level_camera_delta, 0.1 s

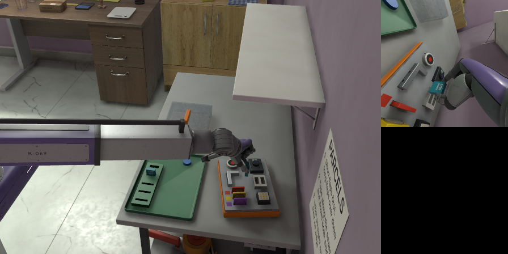R 196 893 988, 49 87 -7, 13 0 99, 12, tips 16 20 122, 16 62 122, 7 33 70, -8 28 64, -16 31 56. Base. Camera 997, 0 59 80, 100 0 0

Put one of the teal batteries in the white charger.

R533499492501484500488t504537485i507465485m500500500r500500499l501500501 B500500500
